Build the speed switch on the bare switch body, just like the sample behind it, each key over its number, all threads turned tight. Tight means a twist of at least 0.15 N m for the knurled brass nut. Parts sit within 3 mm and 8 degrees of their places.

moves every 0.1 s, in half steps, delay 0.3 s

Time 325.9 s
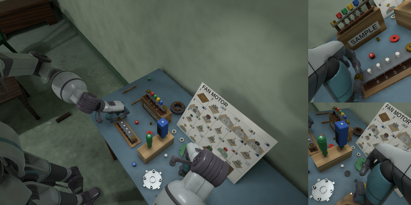C552 R527699326470595490533520592008t524538633i526578636m509554592e464689235 L447737409500600500419500442005t519461633i532427636m509444587e336683468

Lt497499500i503500500
Lt496501500i503497500
Lt498503500i502496500
Lt504504500i497494500
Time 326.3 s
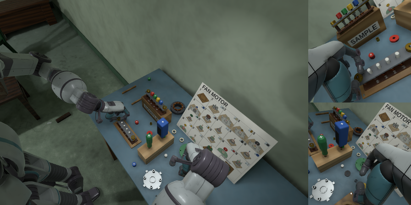C552 R527699325470595490533520592008t524538633i526578636m509554592e464689235 L447737409500600500419500442000t513458633i538431635m509444587e336683468

Lt511505500i491494500
Lt514504500i487495500
Lt511502500i490498500
Lt506499499i495502499
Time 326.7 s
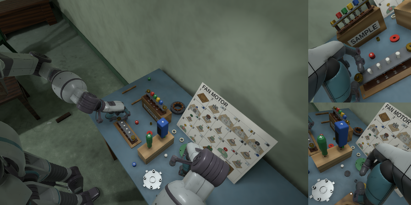C552 R527699326470595490533520592008t524538633i526578636m509554592e464689235 L447737409500600500419500441008t515462633i536424635m509444587e336683468

Lt502495499i499507499
Lt501492498i501508498
Lt499493498i501507498
Lt498494498
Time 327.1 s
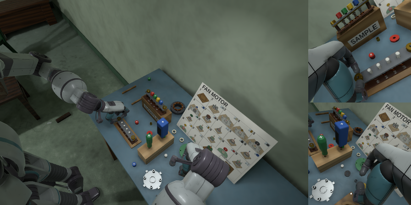C552 R527699326470595490533520592008t524538633i526578636m509554592e464689235 L447737409500600500419500441010t526464633i527423635m509444587e336683468

Lt497494498i502506498
Lt496494498i504507498
Lt495493498i505507498
Lt495492498i505508497
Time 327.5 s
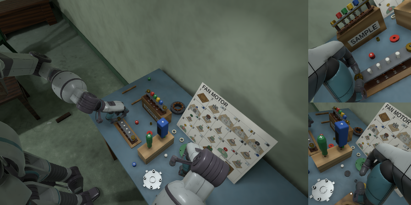C552 R527699326470595490533520592008t524538633i526578636m509554592e464689235 L447737409500600500419500442007t525462633i527426635m509444587e336683468

Lt496491498i504508497
Lt497490498i503509497
hold
Lt497498500i502501500
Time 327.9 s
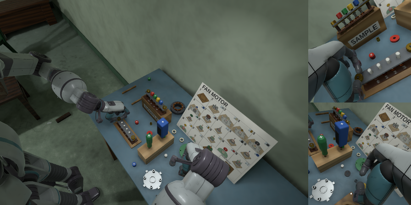C552 R527699326470595490533520592008t524538633i526578636m509554592e464689235 L447737409500600500419500441005t518460633i534427636m509444587e336683468

Lt496501500i502497500
Lt497503500i503496500
Lt501504500i499495500
Lt508505500i493494500
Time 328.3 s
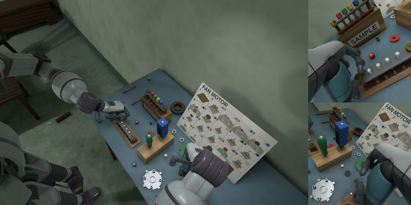C552 R527699325470595490533520592008t524538633i526578636m509554592e464689235 L447737409500600500419500442000t512458633i538431635m509444587e336683468

Lt514505500i488494500
Lt514503500i489496500
Lt508500499i493501499
Lt504496499i498506499
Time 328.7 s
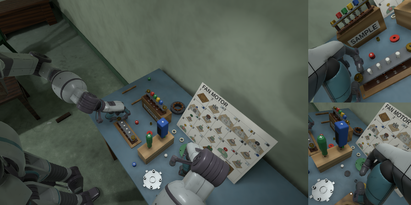C552 R527699326470595490533520592008t524538633i526578636m509554592e464689235 L447737409500600500419500441008t515462633i535424635m509444587e336683468

Lt501493498i501509498
Lt499493499i501508499
Li501506498
Lt498494499i502506498
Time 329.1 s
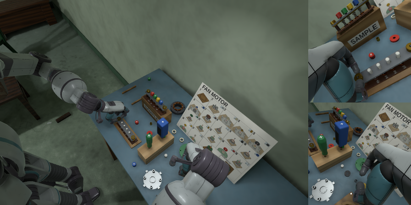C552 R527699326470595490533520592008t524538633i526578636m509554592e464689235 L447737409500600500419500441009t526463632i527425635m509444587e336683468

Lt496493498i503506497
Lt495493498i504507497
Lt495492498i505507497
Lt495491498i504508498
Li503508498
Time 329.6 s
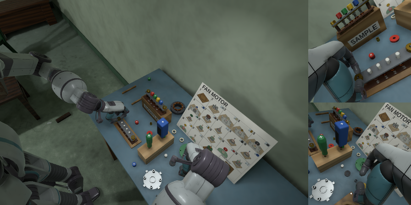C552 R527699326470595490533520592008t524538633i526578636m509554592e464689235 L447737409500600500419500442006t523461633i529426635m509444587e336683468

Lt498491498i501508498
Lt497497500i503502500
Lt496500500i503499500
Lt495502500i503496500
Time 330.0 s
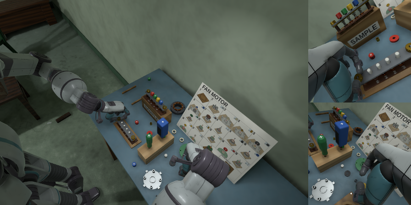C552 R527699325470595490533520592008t524538633i526578636m509554592e464689235 L447737409500600500419500442002t516459633i535429635m509444587e336683468

Lt499503499i501496499
Lt506504499i496494499
Lt512505500i490494500
Lt514504500i487495500
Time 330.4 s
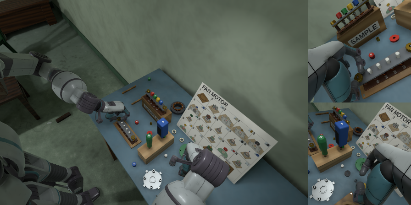C552 R527699326470595490533520592008t524538633i526578636m509554592e464689235 L447737409500600500419500441002t511459633i539429635m509444587e336683468

Lt510502500i491499500
Lt505498499i496504499
Lt502494499i500507499
Lt501492499i501508499
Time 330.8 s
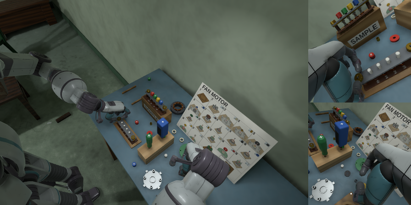C552 R527699326470595490533520592008t524538633i526578636m509554592e464689235 L447737409500600500419500441011t521464633i531422635m509444587e336683468

Lt499494499
Lt498494498i502506498
L500502500t497494498i503506498
Lt496493498i504507498
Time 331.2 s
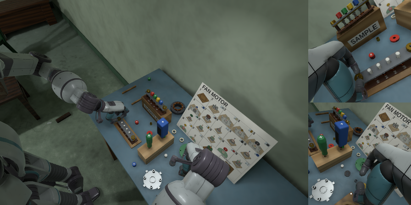C552 R527699326470595490533520592008t524538633i526578636m509554592e464689235 L447737409500600500419500441007t526462633i527426635m509444587e336683468

Lt495493498i504507497
Lt495492498i504507497
Lt496491498i504508497
Lt497491498
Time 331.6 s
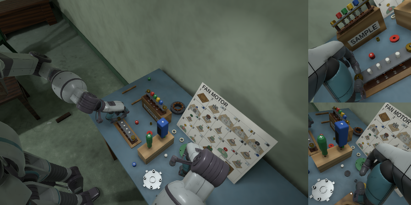C552 R527699326470595490533520592008t524538633i526578636m509554592e464689235 L447737409500600500419500441006t522461633i529426635m509444587e336683468

Lt499491498i501507498
Lt497499500i503500500
Lt496502500i503497500
Lt497503500i503496500
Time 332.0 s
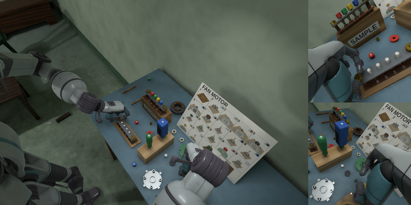C552 R527699325470595490533520592008t524538633i526578636m509554592e464689235 L447737409500600500419500442001t515459633i537430635m509444587e336683468

Lt502504500i498494500
Lt509505500i492494500
Lt514505500i487494500
Lt512503500i489497500
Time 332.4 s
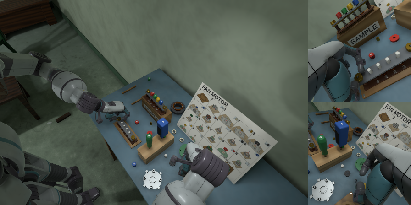C552 R527699326470595490533520592008t524538633i526578636m509554592e464689235 L447737409500600500419500441003t511459633i540428635m509444587e336683468

Lt507499499i494502499
Lt503495499i499506499
Lt501492499i501509499
Lt499493499i501507499
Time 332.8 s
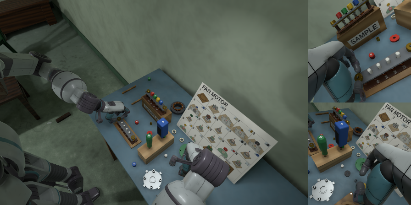C552 R527699326470595490533520592008t524538633i526578636m509554592e464689235 L447737409500600500419500441012t523465633i528422635m509444587e336683468

hold
Lt498494498i502506498
Lt497494498i504506498
Lt495493498i505507498
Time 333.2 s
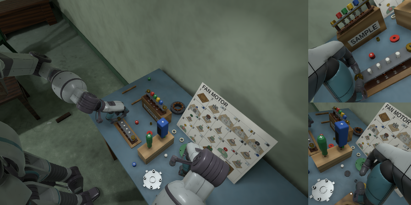C552 R527699326470595490533520592008t524538633i526578636m509554592e464689235 L447737409500600500419500442007t525462633i527426635m509444587e336683468

Lt495492498i505508497
Lt495491498i504508497
Lt496491498i502508497
Lt498491498
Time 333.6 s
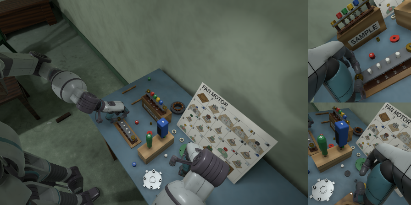C552 R527699326470595490533520592008t524538633i526578636m509554592e464689235 L447737409500600500419500442005t521461633i532427636m509444587e336683468

Lt497498500i502501500
Lt496501500i503498500
Lt496502500i503497500
Lt500504500i501495500
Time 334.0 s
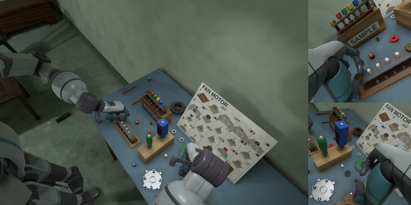C552 R527699325470595490533520592008t524538633i526578636m509554592e464689235 L447737409500600500419500442000t514458633i537430635m509444587e336683468

Lt507504500i495494500
Lt513505500i489494500
Lt514504500i488496500
Lt509501499i492500499
